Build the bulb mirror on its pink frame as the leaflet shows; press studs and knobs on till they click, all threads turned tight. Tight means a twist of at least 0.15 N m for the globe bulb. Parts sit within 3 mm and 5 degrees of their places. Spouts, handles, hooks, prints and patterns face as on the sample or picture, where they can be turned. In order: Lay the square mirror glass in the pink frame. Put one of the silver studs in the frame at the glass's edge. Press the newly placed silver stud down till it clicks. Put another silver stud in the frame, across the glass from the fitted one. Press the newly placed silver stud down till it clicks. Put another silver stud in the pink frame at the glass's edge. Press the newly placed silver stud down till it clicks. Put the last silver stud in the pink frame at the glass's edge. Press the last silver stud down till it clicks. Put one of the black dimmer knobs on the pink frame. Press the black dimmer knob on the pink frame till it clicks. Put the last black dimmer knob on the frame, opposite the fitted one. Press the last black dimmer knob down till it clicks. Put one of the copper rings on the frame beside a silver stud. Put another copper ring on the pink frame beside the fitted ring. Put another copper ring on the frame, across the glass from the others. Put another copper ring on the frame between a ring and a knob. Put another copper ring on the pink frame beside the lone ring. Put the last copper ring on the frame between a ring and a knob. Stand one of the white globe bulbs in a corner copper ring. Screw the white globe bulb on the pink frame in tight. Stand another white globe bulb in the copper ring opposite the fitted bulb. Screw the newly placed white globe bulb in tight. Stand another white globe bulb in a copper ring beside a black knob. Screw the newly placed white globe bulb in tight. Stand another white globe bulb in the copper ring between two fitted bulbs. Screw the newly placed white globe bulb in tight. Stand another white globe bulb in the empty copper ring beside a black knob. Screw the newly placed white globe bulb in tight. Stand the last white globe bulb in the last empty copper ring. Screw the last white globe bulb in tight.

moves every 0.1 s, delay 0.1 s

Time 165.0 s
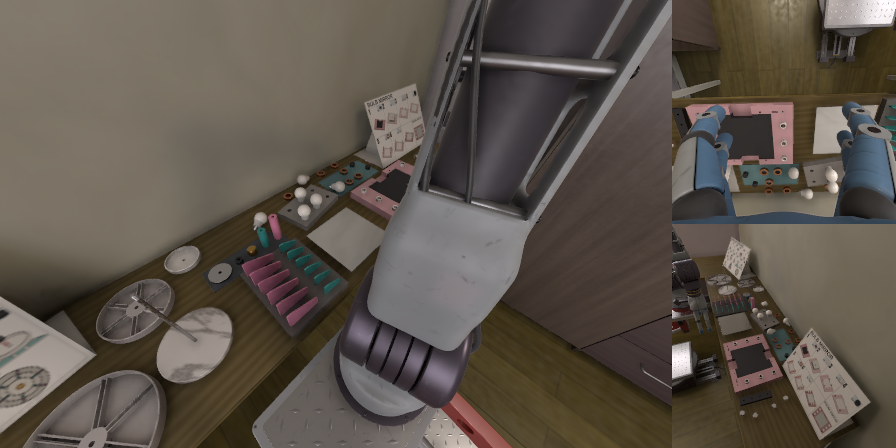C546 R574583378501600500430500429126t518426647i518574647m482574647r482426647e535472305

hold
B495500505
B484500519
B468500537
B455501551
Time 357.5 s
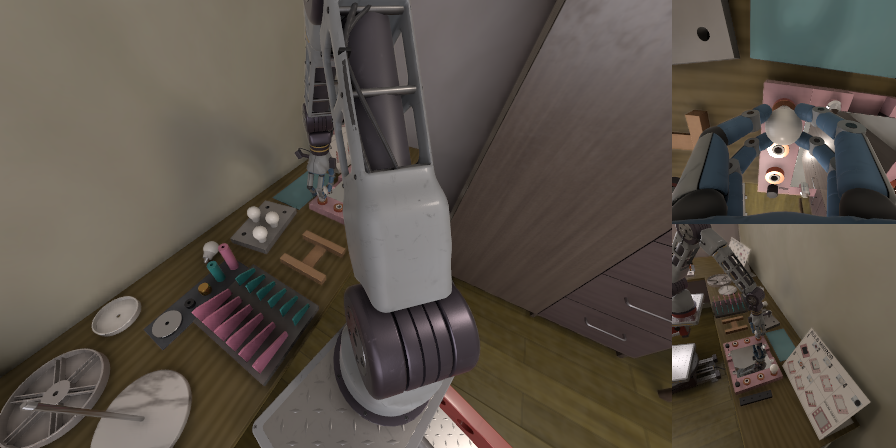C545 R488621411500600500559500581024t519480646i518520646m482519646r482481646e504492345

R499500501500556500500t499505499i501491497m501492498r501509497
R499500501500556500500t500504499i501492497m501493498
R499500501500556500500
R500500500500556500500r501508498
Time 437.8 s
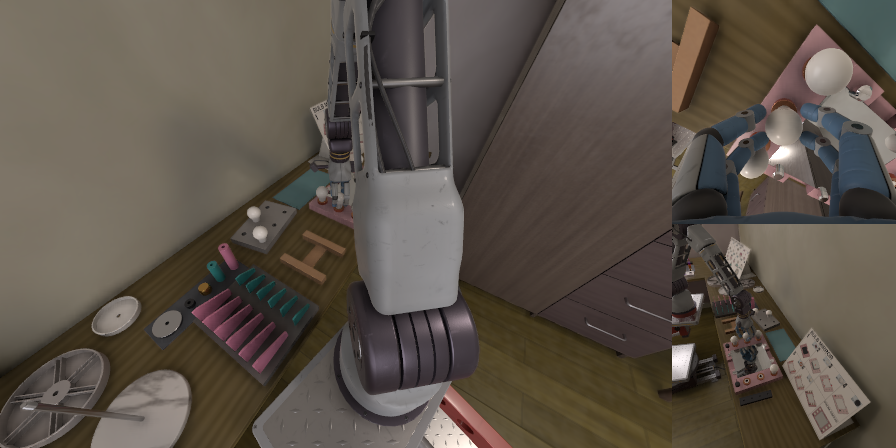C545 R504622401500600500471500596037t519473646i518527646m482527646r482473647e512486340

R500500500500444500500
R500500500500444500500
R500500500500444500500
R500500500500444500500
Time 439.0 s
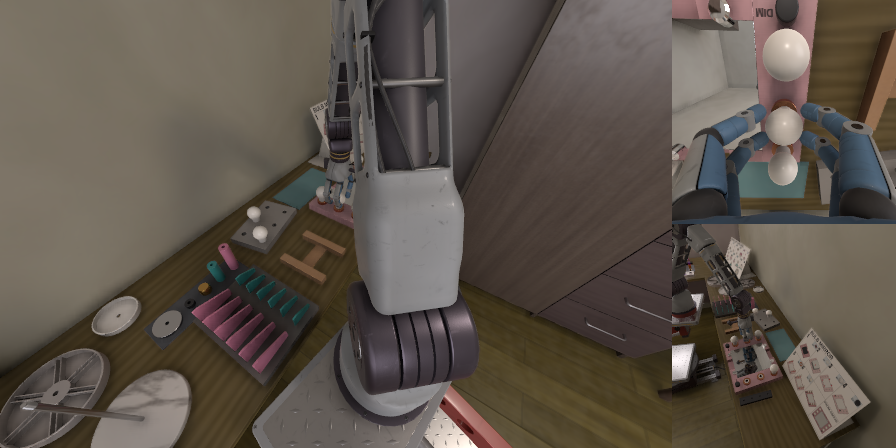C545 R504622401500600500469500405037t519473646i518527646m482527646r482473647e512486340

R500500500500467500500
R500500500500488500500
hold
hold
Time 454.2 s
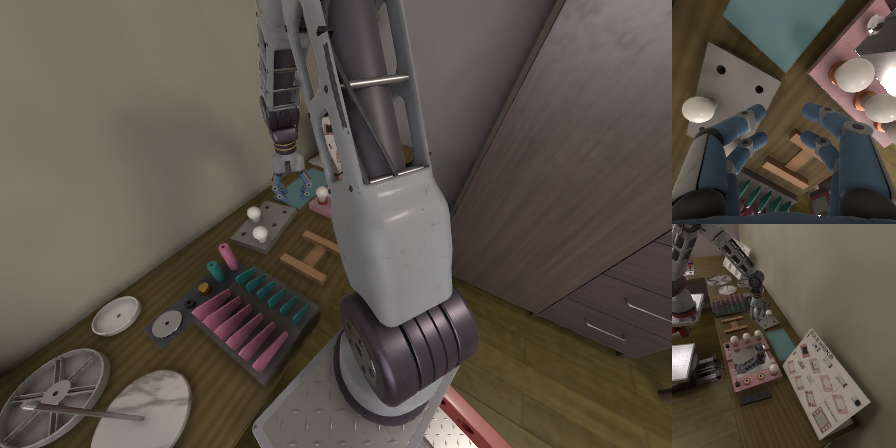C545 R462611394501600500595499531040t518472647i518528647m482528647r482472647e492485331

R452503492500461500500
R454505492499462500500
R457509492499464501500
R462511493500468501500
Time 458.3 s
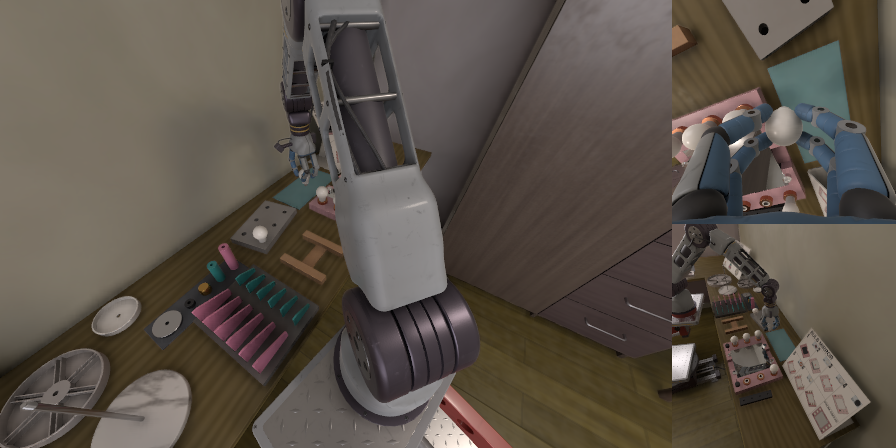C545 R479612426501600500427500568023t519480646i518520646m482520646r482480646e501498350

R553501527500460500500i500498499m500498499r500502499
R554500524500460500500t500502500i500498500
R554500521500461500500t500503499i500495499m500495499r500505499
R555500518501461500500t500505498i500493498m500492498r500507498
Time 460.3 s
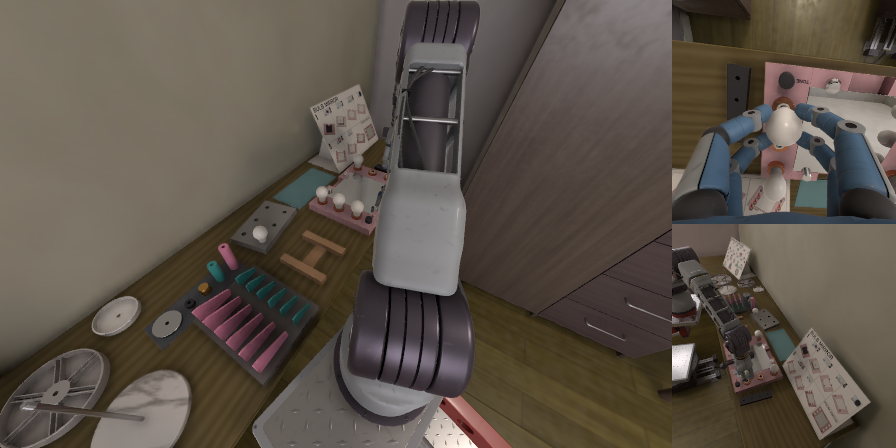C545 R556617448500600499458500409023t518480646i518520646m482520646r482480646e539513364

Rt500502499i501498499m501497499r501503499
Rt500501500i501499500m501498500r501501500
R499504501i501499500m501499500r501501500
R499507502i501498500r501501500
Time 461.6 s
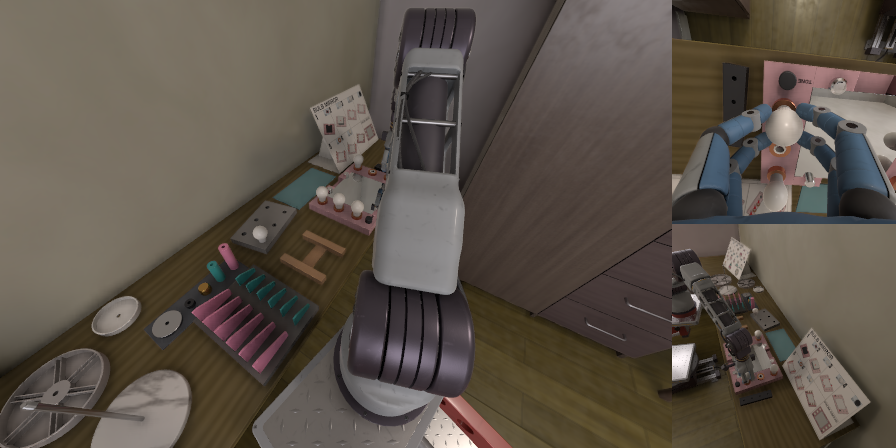C545 R556621448500600499445500417026t519479646i518521647m482521647r482479646e539515365

R500500500500554499500t500506499i501492498m501491498r501507498
R500500500500555500500t500508498i501488496m501488496r501511497
R500500500500555500500i501490497m501490497r501510498
R500500500500556500500t500504499i501494498m501493498r501506499
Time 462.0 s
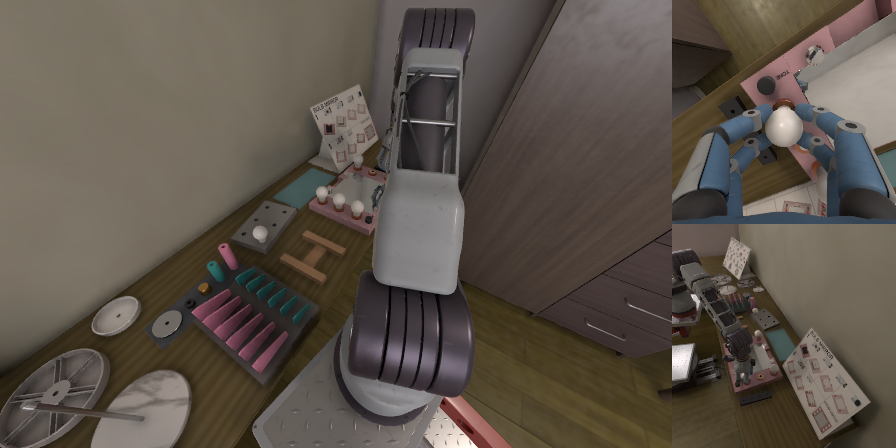C545 R556621448501600500404500473023t519481646i518520646m482520646r482480646e539515365

R500500500500556500500t499502499i501496499m501496499r501503499
R500500500500555500500t499501499i501498499m501497499r501502499
R500500501500555500500i501498499m501498499r501501499
R500500501500556500500t500501500i501499500m501499499r501501500
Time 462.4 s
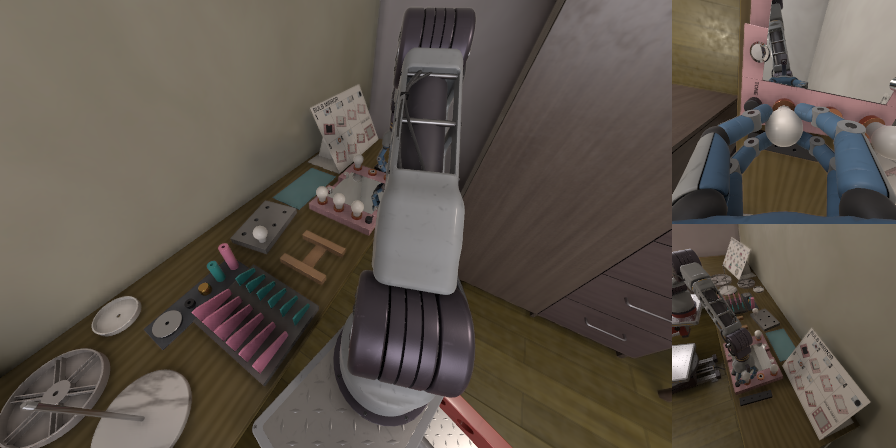C545 R556621448501600500415501553024t518480646i518520646m482520646r482480646e539515365

R500500500500556500500t500503500i501498500m501497499r501503500
R500500500500556500500t500506499i501494498m501493498r501507498
R500500500500556500500i501493498m501492498r501508498
R500500500500555500500t500504498i501495498m501494498r501505498
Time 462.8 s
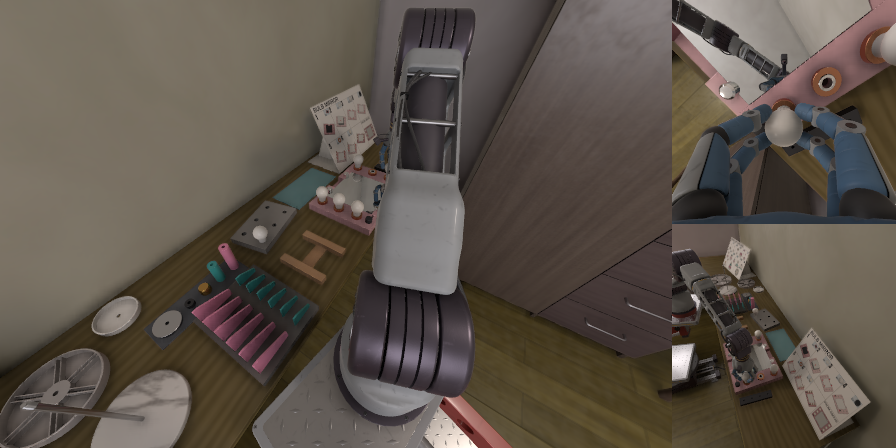C545 R556621448501600500483500599023t518480646i518520646m482520646r482480646e539515365

R500500500500555500500t500502499i501497499m501497499r501503499
R500500500500556500500t500501499i501498499m501498499r501502499
R500500500500556500500t500501500i501499500m501499500r501501500
R500500500500556500500i501499500m501498500r501502500
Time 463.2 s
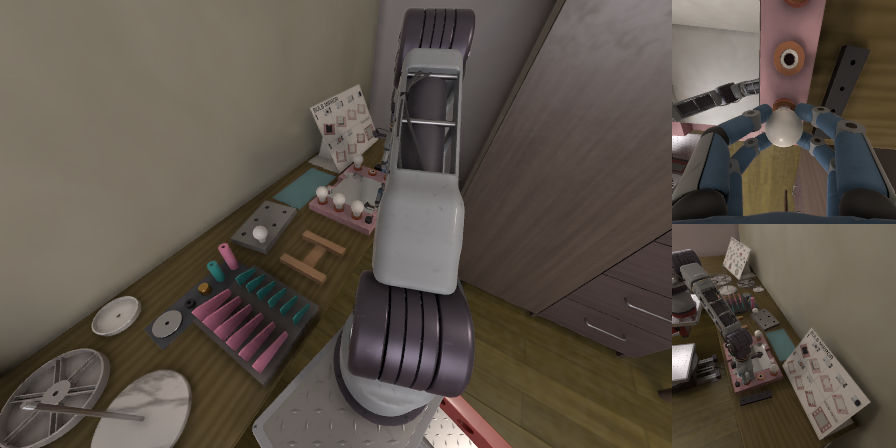C545 R556622448500600500562500579024t518480646i518520646m482520646r482479646e539515365

R500500500500556499500t500503499i501496499m501495499r501504499
R500500500500555499500i501495499m501495499r501505499
R500500500500555500500i501497499m501496499r501503499
R500500500500556500500t500501499i501498499m501498499r501502499
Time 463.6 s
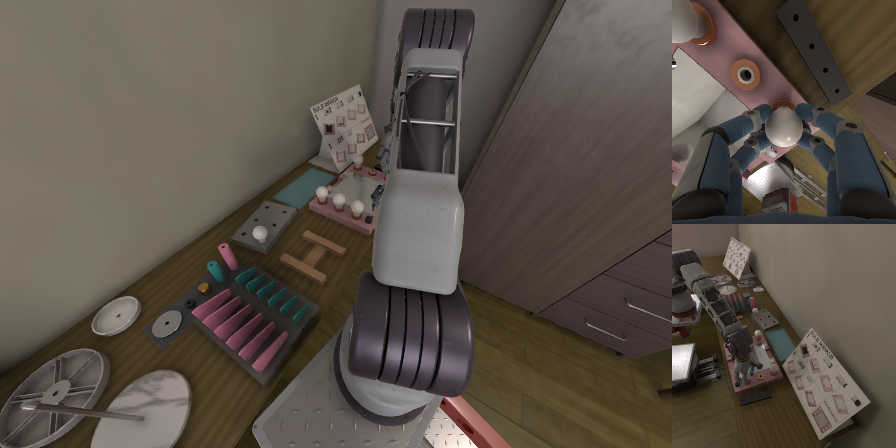C545 R556622448501600500600499507024t519480646i518520646m482520646r482480646e539515365

R500500500500556500500t500501500i501499500m501498500r501501500
R500500500500555500500i501499500m501499500r501501500
R500500500500555500500t500504499i501495498m501494498r501505498
R500500500500556499500i501494498m501494498r501506498
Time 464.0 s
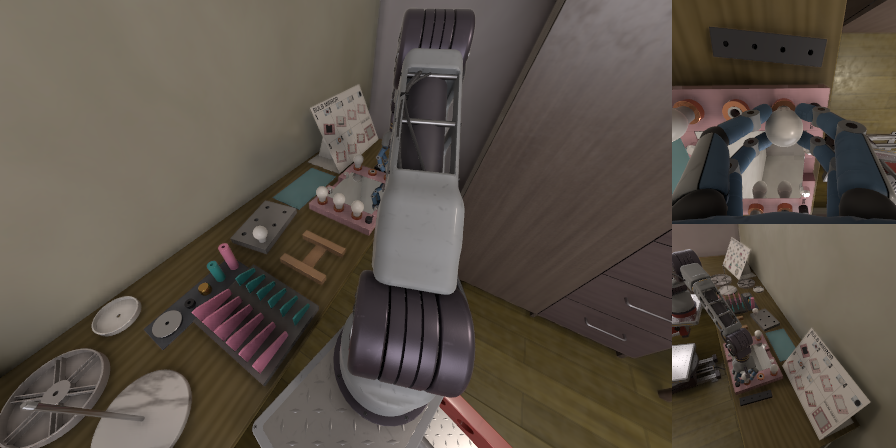C545 R556622448500600500565499424024t519480646i518520646m482521647r482479646e539516365

R500500500500556499500t499503499i501496499m501496498r501504499
R500500500500552500500t499501499i501498499m501497499r501502499
R500500500500533500500t499501500i501498500m501497500r501502500
Ri501498499m501497499r501502499
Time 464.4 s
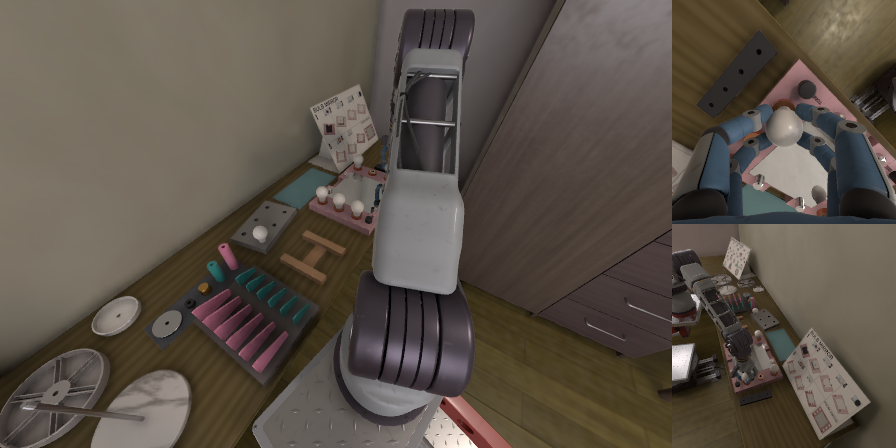C545 R556622448501600500503499400024t518480646i518520646m482520646r482480646e539516365

Rt500505499i501494498m501493498r501506498
Ri501493498m501493498r501507498
Rt500503499i501496499m501495499r501504499
Rt500501500i500499500m500499500r500501500
Rt500499500i500501500m500501500r500499500
R500500500500499500500t500498500i500501500m500501500r500499500
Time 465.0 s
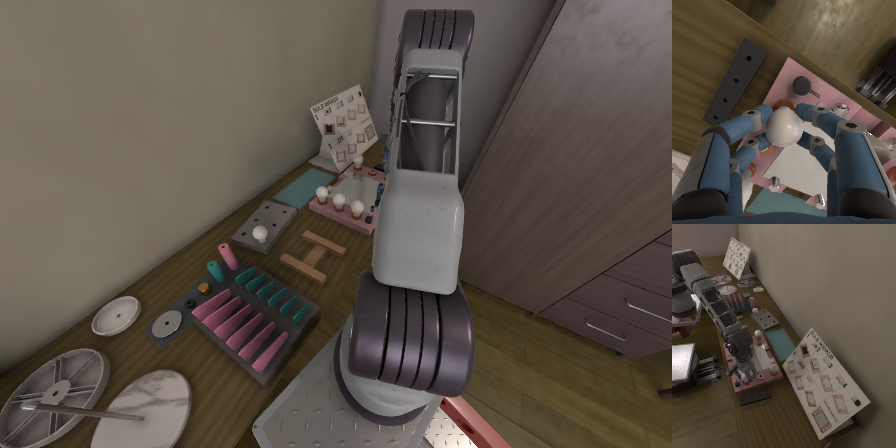C545 R556622448501600499499499400025t518480646i518521646m482521646r482479646e539516365

R500500500500494500500i500501500m500501500r500499500
R500500500500475500500t500498500i500502500m500502500r500498500
R500500500500455500500t500496500i500504500m500504500r500496500
R500500500500446500500t500495500i500505500m500506500r500495500
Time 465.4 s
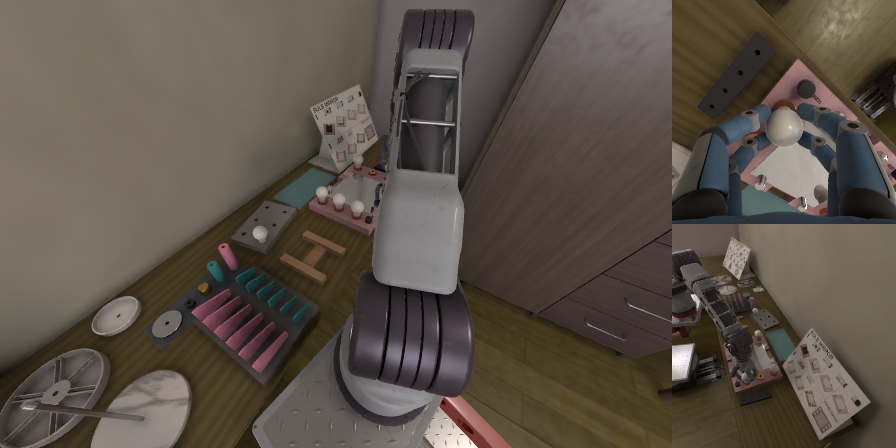C545 R556622448501600500535499406030t518477646i518523646m482523646r482477646e539516365

R500500500500444501500i500503500m500504500r500497500
R500500500500444501500i500502500r500498500
R500500500500444500500i500501500
R500500500500444500500
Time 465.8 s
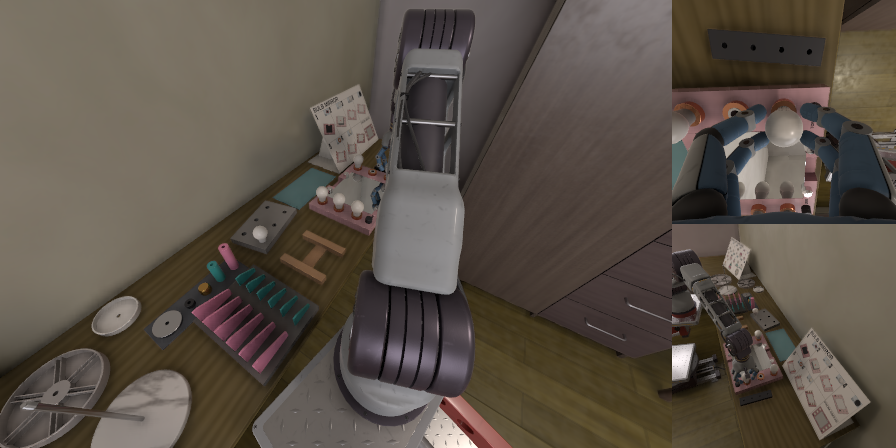C545 R556622448501600500593499464037t518473646i518526646m482527647r482474646e539516365

R500500500500444500500
R500500500500444500500r500499500
R500500500500444500500
R500500500500444500500
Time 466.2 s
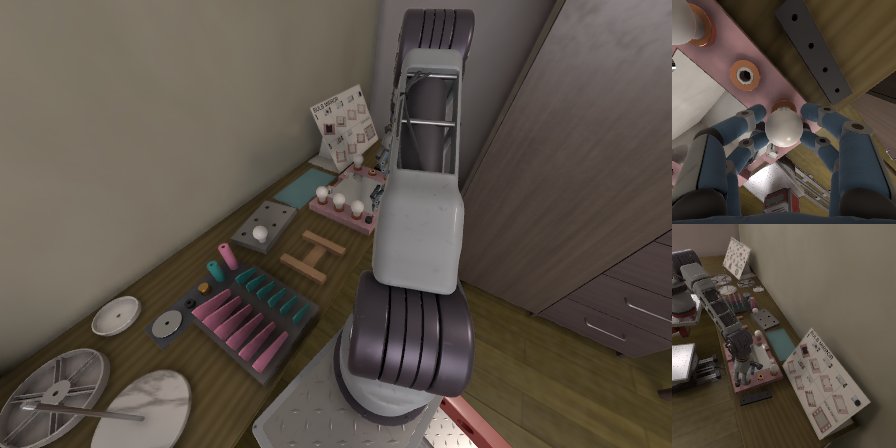C545 R556622448501600500589499545038t518473646i518527646m482527647r482473646e539516365

R500500500500444500500
R500500500500444501500
R500500500500445501500
R501500500500445500500
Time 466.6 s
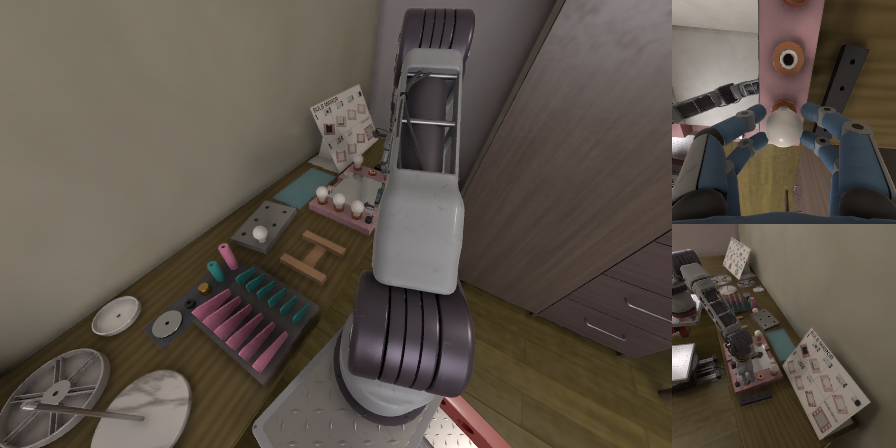C545 R556622448500600500526500597038t518473646i518527646m482527647r482473646e539515365

R500500500500444500500
R500500500500444500500
R500500500500444500500
R500500500500444500500
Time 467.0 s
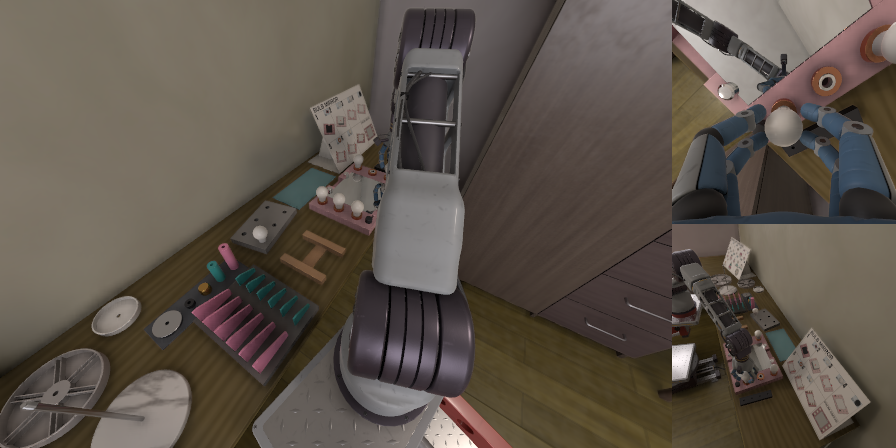C545 R556622448501600500445500584038t518473646i518527646m482527647r482473646e539515365

R500500500500444500500
R500500500500444500500
R500500500500444500500
R500500500500444500500
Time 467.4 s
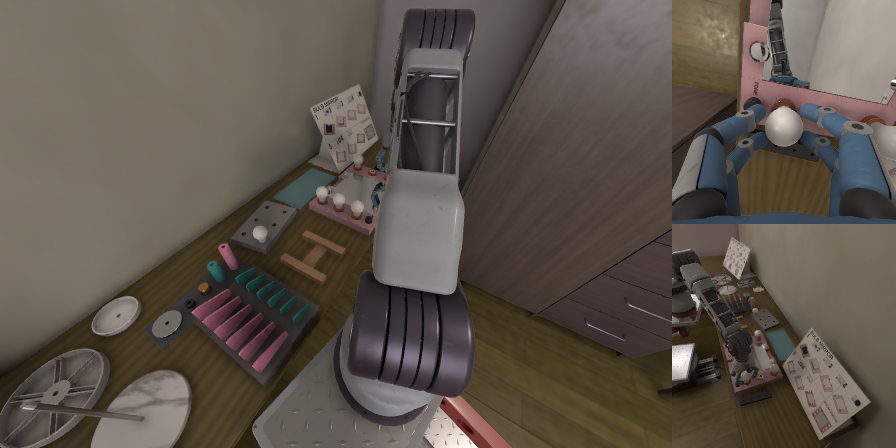C545 R556622448500600500401501514038t518473646i518527646m482527647r482473646e539516365

R500500500500444500500
R500500500500444500500
R500500500500444500500
R500500500500444500500
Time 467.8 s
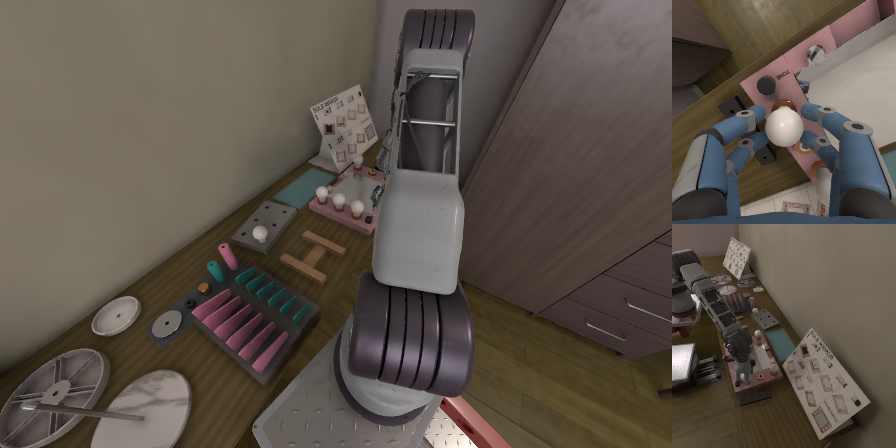C545 R556622448501600500424500436038t518473646i518527646m482527647r482473646e539516365

R500500500500448500500
R500500500500467500500
hold
hold
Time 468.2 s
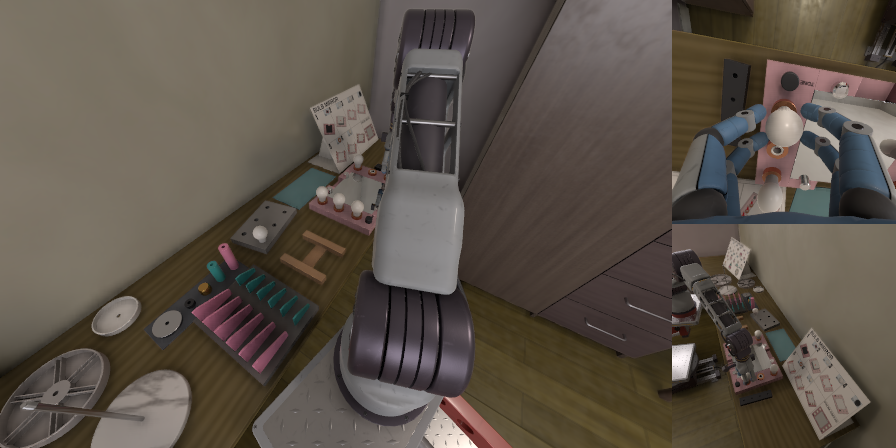C545 R556622448501600499464500407038t518473646i518527646m482527647r482473646e539516365

hold
R500499500t500503500i500497500m500497500r500503500
R499498500t500505500i500496500m500495500r500504500
R499498500501501500500i500496500
R500499500501506500500t500504500i500496500m500496500r500504500
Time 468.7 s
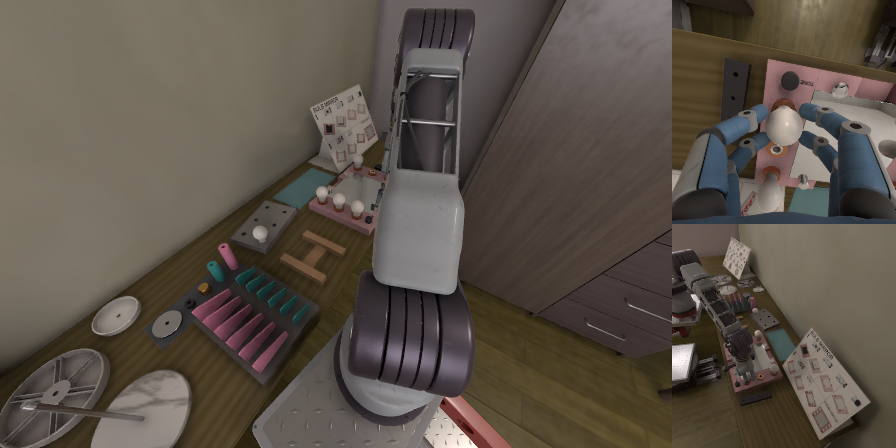C545 R555621448501600500463500407030t518477646i518524646m482523647r482476646e539515365

R500500500500525500500t500503499i500495499m500495499r500505499
R500500500500545500500t500510497i500486495m500486495r500514496
R500500500500554500500t500514495i500481493m500480492r500519493
R500500500500556500500t500512495i500483494m500482493r500516494
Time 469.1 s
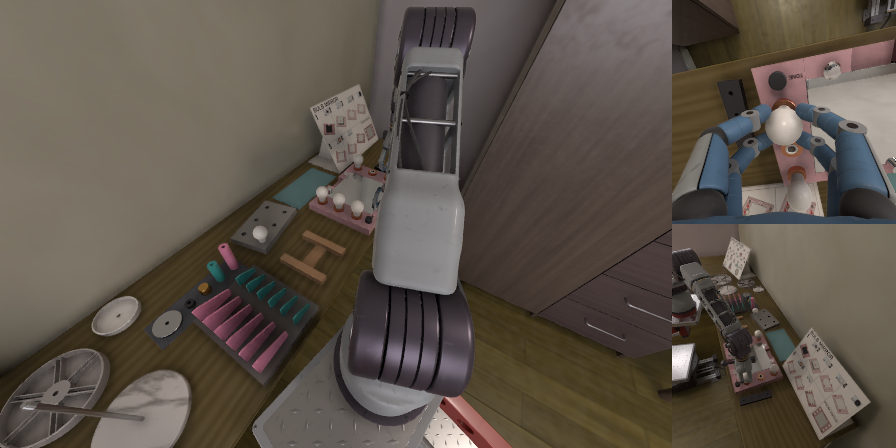C545 R556621448501600500413501450023t519480646i518520645m482519645r482481645e539515365

R500499500500556500500t500511496m500484494
R500499500500556500500t500510496i500486495m500485495r500514495
R500499500500556501500t500509497m500486496r500513496
R500499500500556501500t500508497i500488496m500488496r500511496
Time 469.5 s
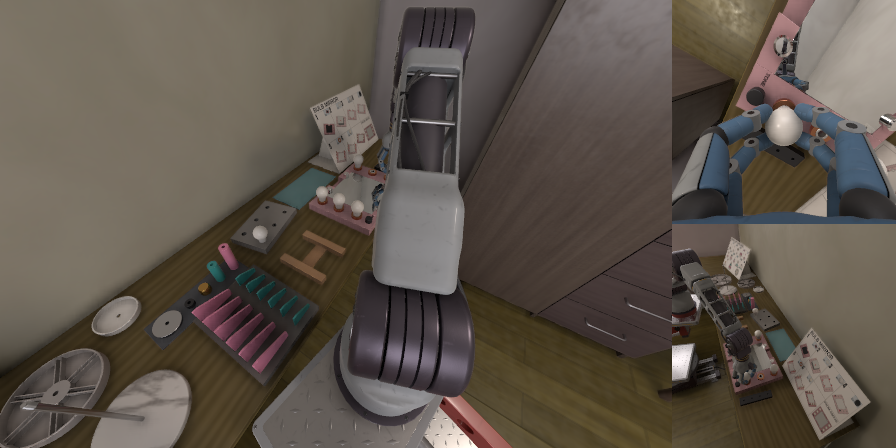C545 R556622448501600500402501521023t519480646i518519645m482519646r482481645e539515365

R500499500500556500500i500489496m500489496
R500499500500556500500t500507498i500490497m500490496r500509497
R500499500500556500500t499506498i500491497m500490497
R500499500500556500500m500491497r500509497
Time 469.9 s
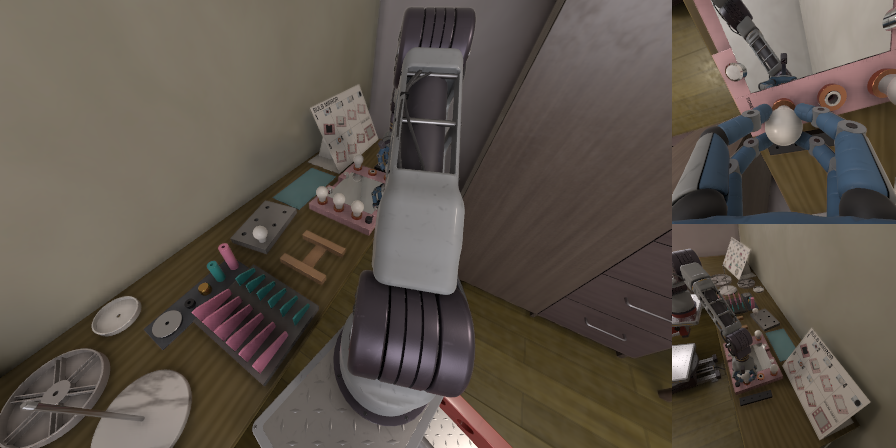C545 R556622448501600500451500587024t519480646i518520646m482519646r482480645e539515365

R500499500500556500500
R500499500500556500500
R500499500500556500500
R499499500500556500500
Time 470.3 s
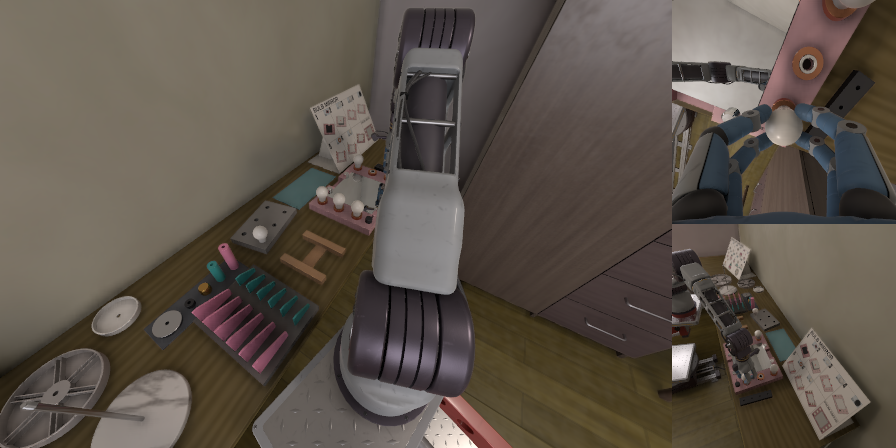C545 R556622448501600500532500595024t518480646i518520646m482520646r482480645e539515365

R499499500500556500500
R500499500501556500500
R500499500501556500500
R500499500500556500500
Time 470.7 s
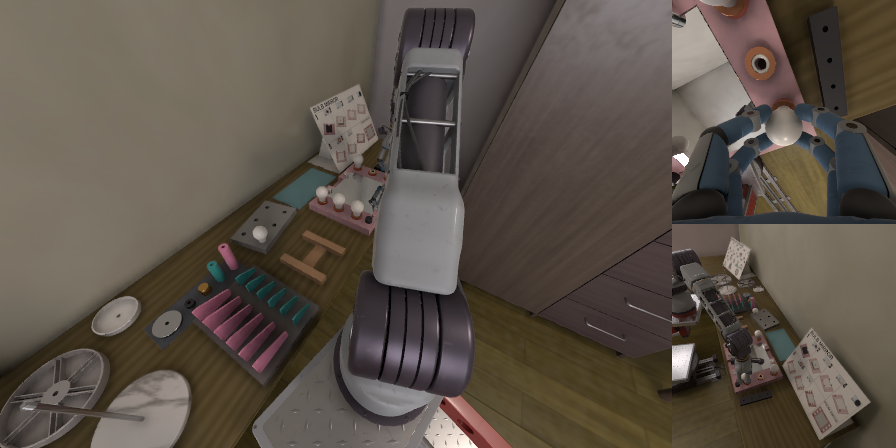C545 R556622448501600500592499539024t518480646i518520646m482520646r482480645e539515365

R500499500500557500500
R500499500500557500500
R500499500500556500500
R500499500500556500500
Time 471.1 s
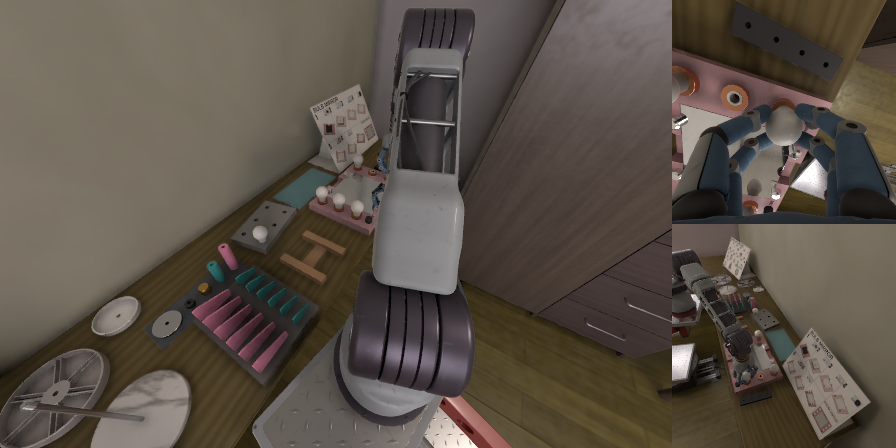C545 R556622448501600500585499448024t518480646i518520646m482520646r482480645e539515365

R500499500500556500500
R500499500500556500500
R500499500500556500500
R500499500500552500500
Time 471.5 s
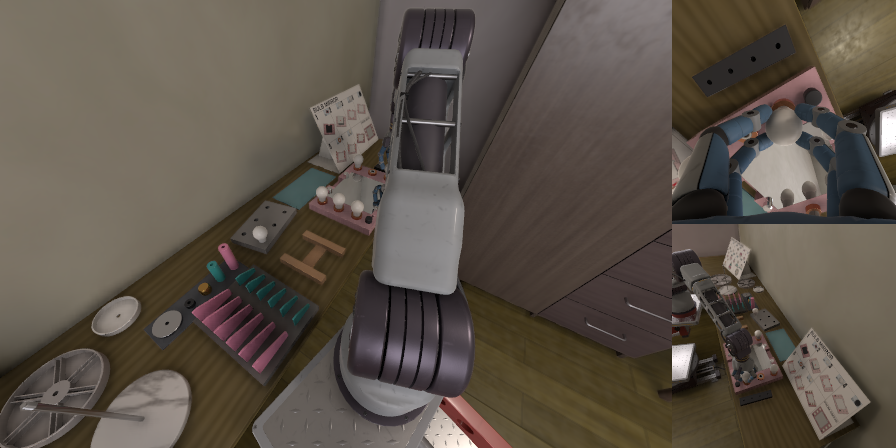C545 R556622448500600500528500404024t518480646i518520646m482520646r482480645e539515365

R500499500500533500500
Rt500506498i500493498m500492497r500507498
Rt500504499i500495499m500494498r500505499
hold
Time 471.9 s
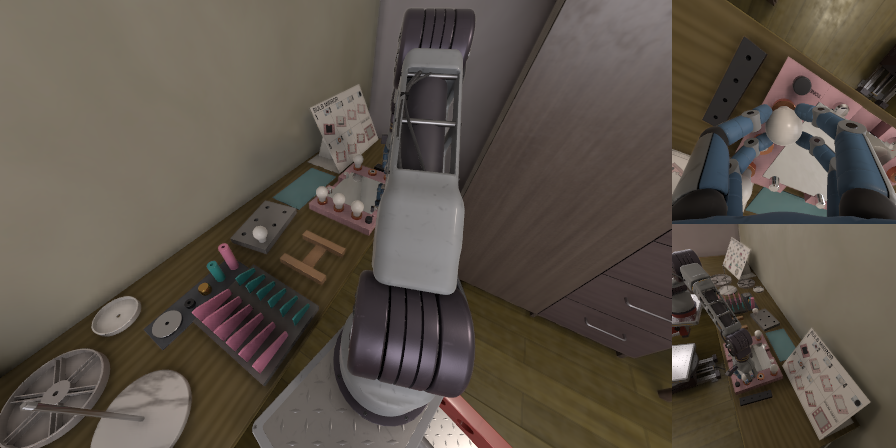C545 R556622448500600500499500400025t518479646i518520646m482520646r482480646e539515365

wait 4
Rt500504499m500495499r500505499
Ri500495499
hold
R500499500t500503499i500496498m500495498r500504498
Rt500502499i500498499m500497499r500502499
Rt499500500i500499500m500499500r500501500
Rt500499500i500501500m500501500r500499500
R500499500500498500500m500501500
R500499500500485500500t500499500i500501500m500501500r500499500
R500499500500464499500t500499500i500501500m500502500r500498500
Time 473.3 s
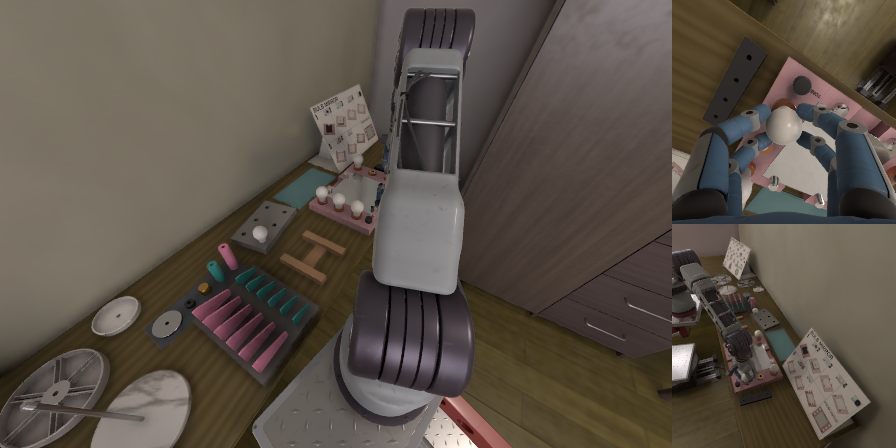C545 R556622448500600500503500400028t519478646i518522646m482522646r482478646e539515365

R500500500500450500500t500495500i500504500m500505500r500496500
R500500500500445500500t500496500i500504500r500496500
R500500500500444500500r500497500
R500500500500444500500
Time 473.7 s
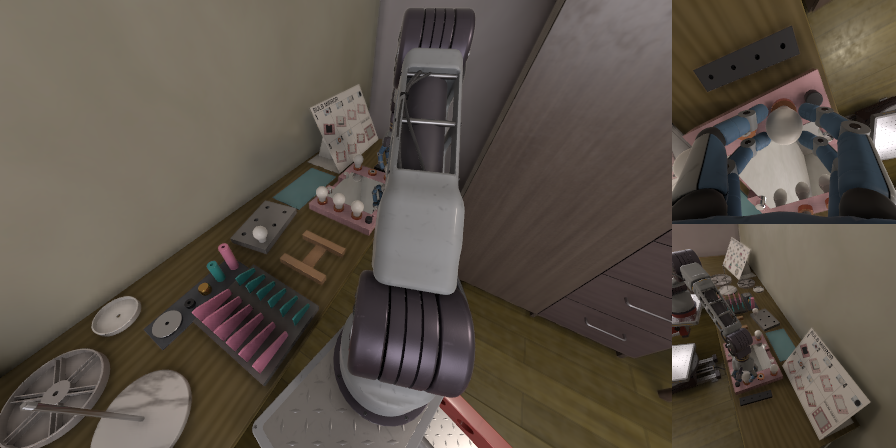C545 R556621448501600500570499429036t519474646i518526646m482526647r482475646e539515365

R500501500500444500500r500499500
R500500500500444500500
R500500500500444500500t500499500
R500500500500444500500
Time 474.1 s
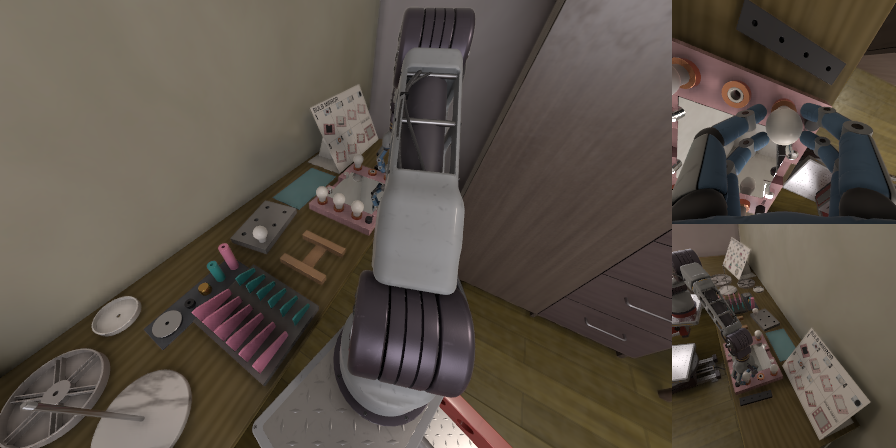C545 R556622448501600500600499505037t519474646i518527646m482527647r482473646e539515365

R500500500500444500500
R500500500500444500500
R500500500500445500500
R500500500500445500500
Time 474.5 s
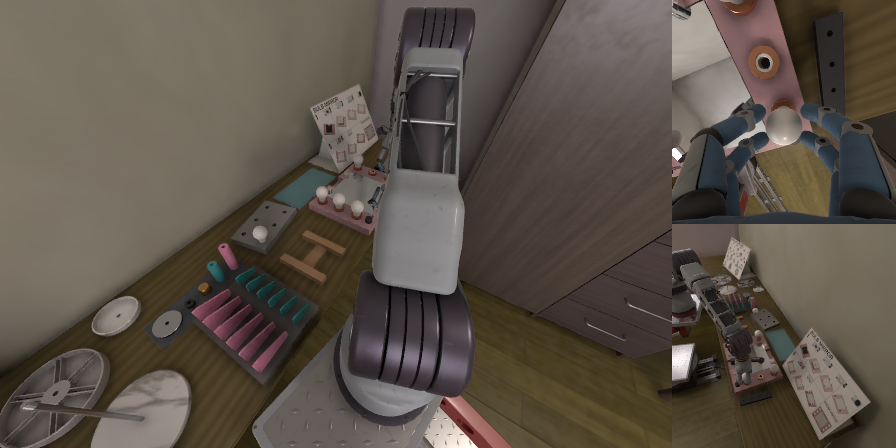C545 R556622448501600500563499578038t519473646i518527646m482527647r482473646e539515365

R500500500500444500500
R500500500500444500500
R500500500500444500500
R500500500500444500500
